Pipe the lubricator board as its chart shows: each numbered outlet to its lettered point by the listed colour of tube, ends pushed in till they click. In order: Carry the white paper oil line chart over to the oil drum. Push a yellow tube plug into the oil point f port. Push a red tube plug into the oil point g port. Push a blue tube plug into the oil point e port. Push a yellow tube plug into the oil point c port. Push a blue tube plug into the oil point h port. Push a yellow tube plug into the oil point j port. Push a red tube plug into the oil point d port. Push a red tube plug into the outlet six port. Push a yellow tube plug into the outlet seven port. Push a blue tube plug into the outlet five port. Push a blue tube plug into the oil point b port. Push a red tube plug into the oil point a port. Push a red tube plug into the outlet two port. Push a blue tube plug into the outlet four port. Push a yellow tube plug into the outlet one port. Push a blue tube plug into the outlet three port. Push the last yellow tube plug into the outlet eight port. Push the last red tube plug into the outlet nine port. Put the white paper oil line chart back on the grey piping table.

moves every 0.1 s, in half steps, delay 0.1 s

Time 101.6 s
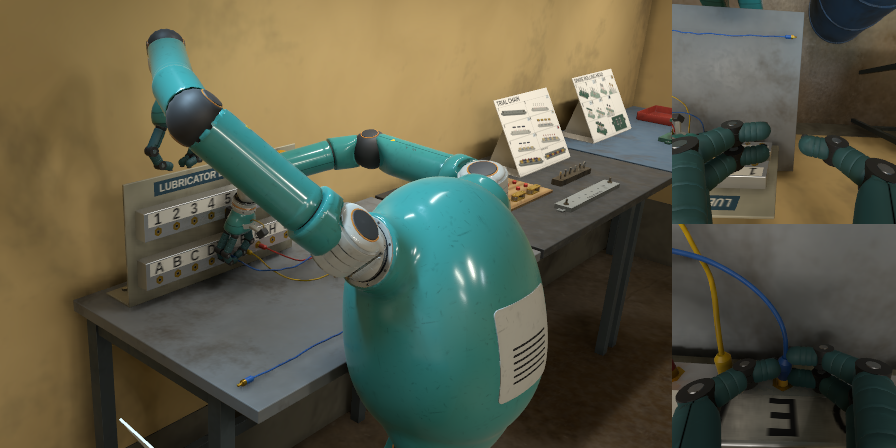C521 R448703695482598512445500417004t500489630i512510630m488510632e530631704 L430621618509599492435500424024t500522629i512480630m488480630e450580556

hold
hold
R496498508
R504498499
R508500497
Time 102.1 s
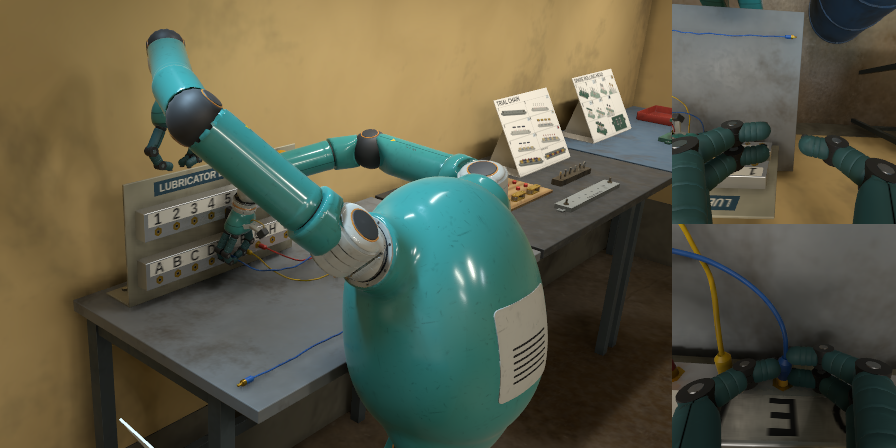C521 R448703695481597512445500417004t500489630i512510630m488510632e530631705 L430621618509599492435500424024t500522629i512480630m488480630e450580556

hold
hold
hold
hold
Rt500520485
